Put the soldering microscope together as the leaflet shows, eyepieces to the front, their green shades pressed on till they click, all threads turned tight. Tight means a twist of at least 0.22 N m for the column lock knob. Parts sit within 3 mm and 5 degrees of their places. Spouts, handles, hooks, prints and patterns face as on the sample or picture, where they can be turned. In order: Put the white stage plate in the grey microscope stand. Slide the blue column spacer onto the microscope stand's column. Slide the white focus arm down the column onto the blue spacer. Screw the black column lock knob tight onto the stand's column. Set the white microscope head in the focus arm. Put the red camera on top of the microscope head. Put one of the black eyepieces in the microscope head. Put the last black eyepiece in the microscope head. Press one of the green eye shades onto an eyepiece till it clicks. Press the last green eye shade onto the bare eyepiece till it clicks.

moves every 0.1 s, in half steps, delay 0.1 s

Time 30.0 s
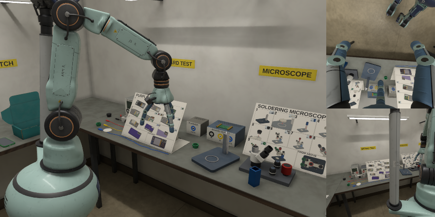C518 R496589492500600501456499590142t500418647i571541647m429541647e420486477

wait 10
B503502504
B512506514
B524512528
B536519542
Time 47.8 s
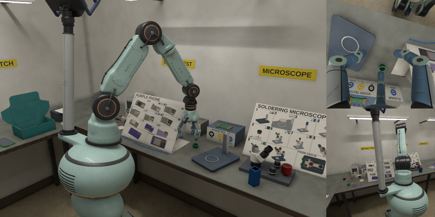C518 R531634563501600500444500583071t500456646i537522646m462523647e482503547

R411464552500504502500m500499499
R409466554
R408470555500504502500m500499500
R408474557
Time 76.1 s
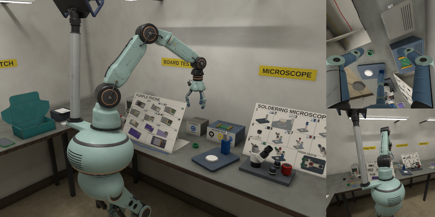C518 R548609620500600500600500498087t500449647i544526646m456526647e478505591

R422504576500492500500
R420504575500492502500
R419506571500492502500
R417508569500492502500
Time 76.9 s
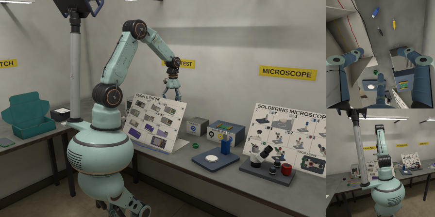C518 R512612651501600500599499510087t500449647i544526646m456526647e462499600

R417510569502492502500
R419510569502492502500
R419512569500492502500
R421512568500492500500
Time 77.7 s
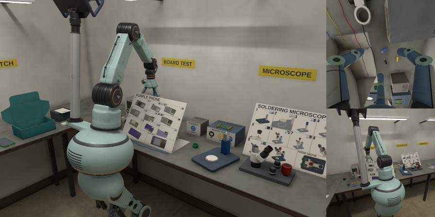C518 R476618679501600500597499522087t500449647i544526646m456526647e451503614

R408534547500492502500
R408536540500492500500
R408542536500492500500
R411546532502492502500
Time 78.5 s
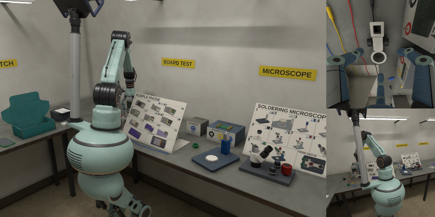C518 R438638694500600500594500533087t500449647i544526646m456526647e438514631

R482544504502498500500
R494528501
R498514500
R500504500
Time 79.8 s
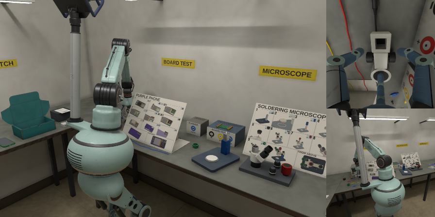C518 R433657696500600500594500535087t500449647i544526646m456526647e436526642

R500528500
R500520500
R500510500
hold
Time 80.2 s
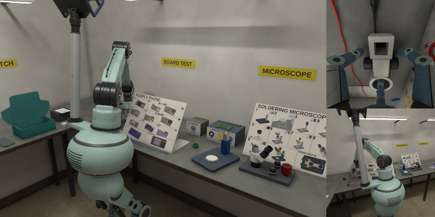C518 R433661696500600500594500535087t500449647i544526646m456526647e436529644

hold
R500500500
hold
Rt500505500i496497500m504497500
hold
Rt500505500i496497500m504497500
Rt500505500i495498500m504498500
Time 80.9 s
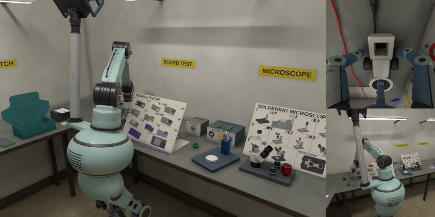C518 R433661696500600500594500535079t500453647i541523646m458524647e436529644

Rt500505500i495498500m501500500
Rt500505500i496498500
Rt500505500i496497500
Rt500506500i496497500
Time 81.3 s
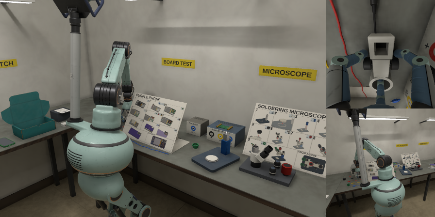C518 R433661696500600500594500535072t500458647i537521647m459524647e436529644

Rt500506500i496498500
Rt500506500i496498500
Rt500506500i496498500
Rt500506500i496498500
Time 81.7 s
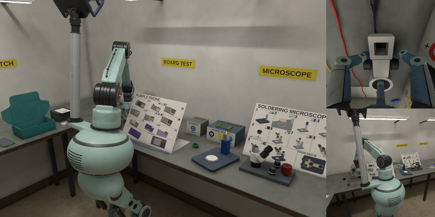C518 R433661696500600500594500535063t500466647i532518647m459524647e436529644

Rt500501500i496498500
Ri496497500
Rt500510497i491494497m511494498
Rt500519493i481489492m522487495
Rt500525489i473485486m530483490
Rt500523490i474485487
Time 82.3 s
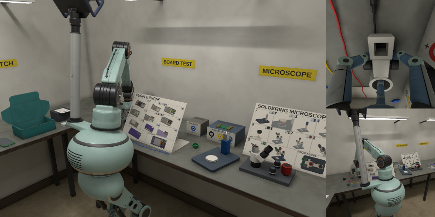C518 R433662696500600500594500535055t500471646i527516646m462523646e436529644

Rt500522491i475485488m528482491
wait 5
R500496500
hold
hold
hold
R502484498
R502468500
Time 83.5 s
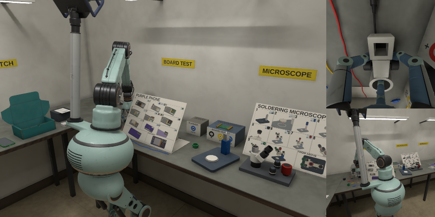C518 R433661696500600500594500535055t500471646i527516646m462523646e436529644

R508440498500502500500
R514416497500506500500m527481490
R527400494500510500500
R541400491500514500500
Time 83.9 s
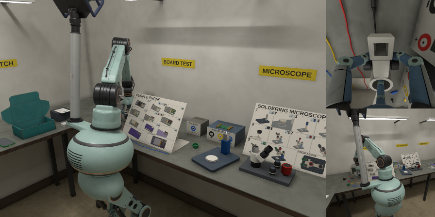C518 R435650695500600500594500534055t500471646i527516646m461523646e437521638

R553404489498520500500
R563410486498524500500
R570418483500526500500
R575422480500526498500
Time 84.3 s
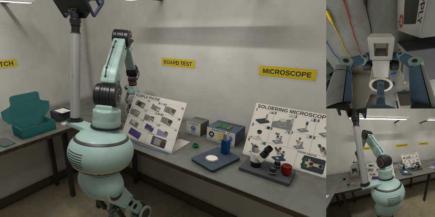C518 R446630693499600500598501520055t500471646i527516646m461522646e441510627

R581428476500526498500
R587434475500526500500
R588444471498526500500
R591450466498526498500
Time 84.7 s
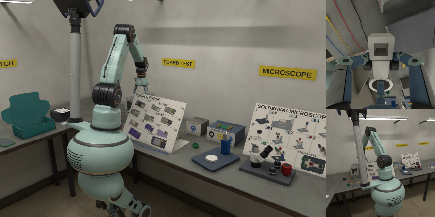C518 R463614688499600501600501501055t500471646i527516646m461522646e446504618

R592460460500526498500
R592468453500526498500
R591478448498526498500
R590486442500526498500
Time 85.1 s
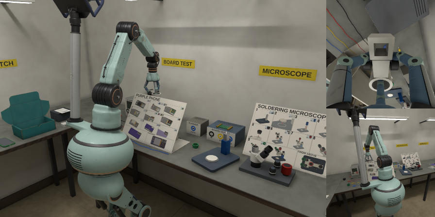C518 R483606680499600500598501481055t500471646i527516646m461522646e452501611

R589494438500526498500
R586498434500524500500
R586500434498524500500i477485488
R586498434498526498500
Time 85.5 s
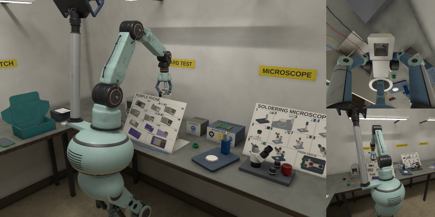C518 R503605667499600501593501463055t500471646i527516646m461522646e458500606

R585492437498526498500
R585484437500526498500
R586480436500526498500
R586478434500526498500
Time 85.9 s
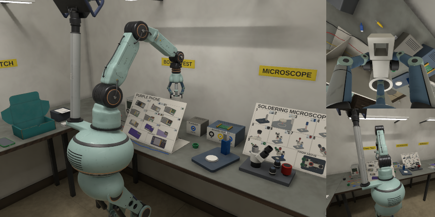C518 R522604654499600500584501445055t500470646i527516646m461522646e465501602

R581478431498526498500
R578478428498526498500
R573484423500526498500
R568492418500526500500
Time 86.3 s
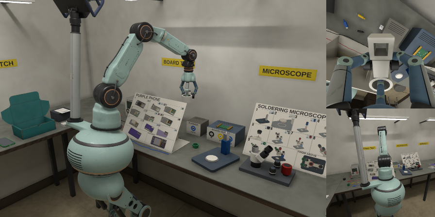C518 R540599639499600500571500430055t500470646i527516646m461522646e472503597

R563498413500526500500
R556504410498526498500
R549510405498526498500
R542514403498524500500
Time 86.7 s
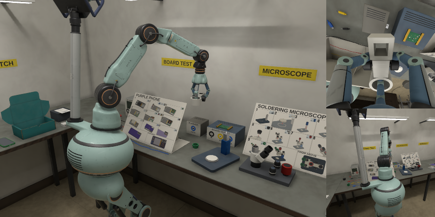C518 R556600618499600500554500416055t500470646i527516646m461522646e480506590

R538520402500524500500
R536524400500526498500
R532528401498526498500t499521492i477484489m527481490
R528532402498526500500
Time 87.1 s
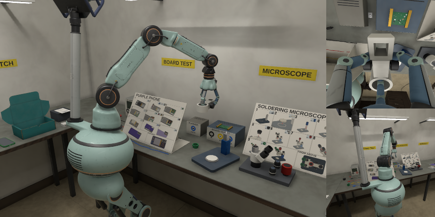C518 R563604599499600501540501408055t500470646i527516646m461522646e485508584

R526532402498526500500
R524534403500524498500
R522536403500522498500
R520536406498520500500
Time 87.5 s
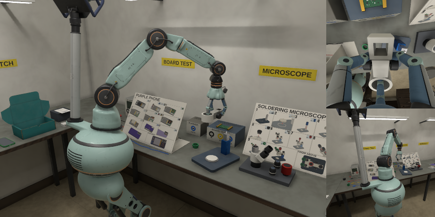C518 R570612578499600500521501402055t500470646i527516646m461522646e492512576

R517534419498514500500
R513530436500508500500
R507522458
R503514477
